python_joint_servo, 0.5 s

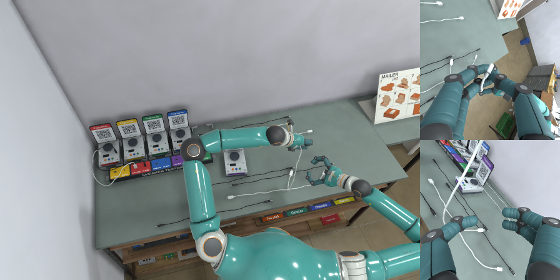R joints 50 85 -29 127 -92 25 -125, 506 -148 233, 55 74 -39, 79 -31 53, 38, tips 0 -28 130, 12 27 131, -12 27 131. L joints 139 54 -89 101 -75 43 -11, 512 -92 388, 41 -63 -67, -20 -77 60, 0, tips 0 5 144, 12 -11 147, -12 -1 145. Torso joints 438. Base. Camera -253 173 1388, 59 10 -80, 16 -99 -1
right.servo_j([0.872, 1.491, -0.512, 2.210, -1.603, 0.428, -2.185])
right.gripper.move(0.038)
right.move_thumb(0.000, -0.028, 0.130)
right.move_index(0.012, 0.027, 0.131)
right.move_middle(-0.012, 0.027, 0.131)
left.servo_j([2.428, 0.948, -1.558, 1.771, -1.310, 0.743, -0.186])
left.gripper.move(0.000)
left.move_thumb(0.000, 0.005, 0.144)
left.move_index(0.012, -0.011, 0.147)
left.move_middle(-0.012, -0.001, 0.145)
torso.move(0.438)
base.move(0.000, 0.000, 0.000)

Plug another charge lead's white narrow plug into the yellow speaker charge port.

right.servo_j([0.758, 1.417, -0.427, 2.254, -1.903, 0.350, -1.770])
left.servo_j([2.501, 0.940, -1.477, 1.569, -1.311, 0.779, -0.361])
left.gripper.move(0.001)
left.move_thumb(0.000, -0.007, 0.138)
left.move_index(0.012, 0.002, 0.142)
left.move_middle(-0.012, 0.004, 0.142)
